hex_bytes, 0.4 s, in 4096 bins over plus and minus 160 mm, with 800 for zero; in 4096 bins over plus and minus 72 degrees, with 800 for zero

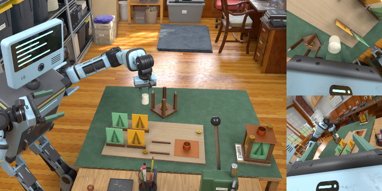R -360 613 901, 82 7 57, 51 35 -78, 110. L -6 808 1240, -1 100 5, -98 0 -18, 36. Base. Camera 1028, -1 54 84, 100 2 0

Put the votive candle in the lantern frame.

8008008008008008000004B74B88297EC809671FFF800800800
